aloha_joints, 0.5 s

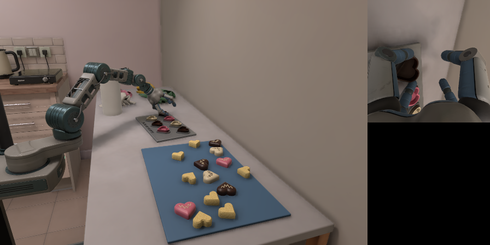R joints -23 -23 45 69 29 25 60, 750 414 64, 70 10 -71, 60 -62 51, 86, tips 0 -55 158, 49 0 157, 0 50 157, -56 0 158. Torso joints 578. Base. Camera 394 -1010 517, 29 89 -35, 95 -30 1
[-0.406, -0.408, 0.783, 1.199, 0.508, 0.444, 1.051, 0.54, 0.000, -0.055, 0.158, 0.049, 0.000, 0.157, 0.000, 0.050, 0.157, -0.056, 0.000, 0.158, 0.578, 0.000, 0.000, 0.000]

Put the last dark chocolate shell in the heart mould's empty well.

[-0.404, -0.410, 0.783, 1.203, 0.505, 0.439, 1.054, 0.50, 0.000, -0.051, 0.157, 0.048, 0.000, 0.156, 0.000, 0.049, 0.156, -0.048, 0.000, 0.157, 0.578, 0.000, 0.000, 0.000]
